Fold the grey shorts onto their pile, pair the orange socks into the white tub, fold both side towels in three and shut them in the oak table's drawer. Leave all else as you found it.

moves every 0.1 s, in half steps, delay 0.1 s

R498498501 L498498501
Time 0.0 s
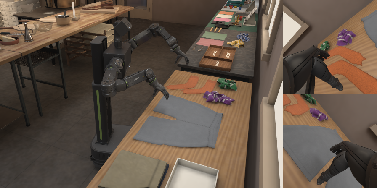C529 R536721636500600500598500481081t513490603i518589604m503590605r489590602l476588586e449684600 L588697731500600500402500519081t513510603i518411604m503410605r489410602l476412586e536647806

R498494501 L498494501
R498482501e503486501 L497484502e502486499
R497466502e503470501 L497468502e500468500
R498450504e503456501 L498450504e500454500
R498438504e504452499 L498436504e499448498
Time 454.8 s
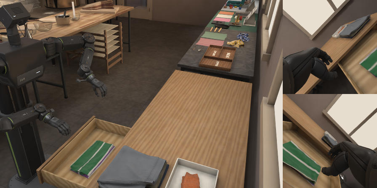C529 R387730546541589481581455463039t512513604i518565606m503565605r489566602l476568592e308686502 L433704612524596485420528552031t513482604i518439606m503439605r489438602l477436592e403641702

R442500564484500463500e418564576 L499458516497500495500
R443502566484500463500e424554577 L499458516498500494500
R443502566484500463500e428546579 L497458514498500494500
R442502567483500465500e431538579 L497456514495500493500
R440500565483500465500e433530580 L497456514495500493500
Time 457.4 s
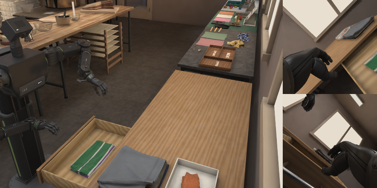C529 R366750572577553464548415478040t512513604i518565606m503565605r489566602l476568592e278724534 L434707618531593480422537551031t513482604i518439606m503439605r489438602l477436592e392655712

R499548498e500550500 L497546499e500550500
R499548498e500550500 L497546499e500550500
R497548499e500550500 L497546499e500550500
R497548499e500550500 L497548499e500550500
R498544501e499550498 L497544499e498550501
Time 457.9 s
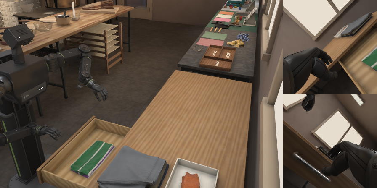C529 R366760572577553464548415478040t512513604i518565606m503565605r489566602l476568592e278735534 L434717618531593480422537551031t513482604i518439606m503439605r489438602l477436592e392666712

R498534501e498548497 L497534499e497548502
R497520499e498532497 L497520499
hold
R499502498
hold
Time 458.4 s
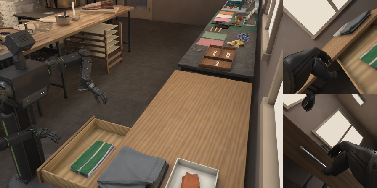C529 R366766572577553464548415478040t512513604i518565606m503565605r489566602l476568592e277743533 L434724618531593480422537551031t513482604i518439606m503439605r489438602l477436592e391675712

hold
hold
R510508493e497502507
R522516490e496504515
R531522486e496506522
R533522485e495506525 L499498498
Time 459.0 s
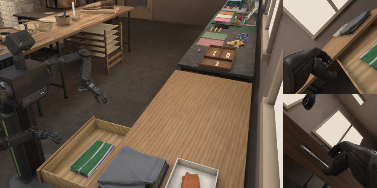C529 R368768571577553464548415478040t512513604i518565606m503565605r489566602l476568592e277743534 L434724618531593480422537551031t513482604i518439606m503439605r489438602l477436592e391675712

R535524483e498506526
R532522483e500506524
R521516488e500504517
hold
hold
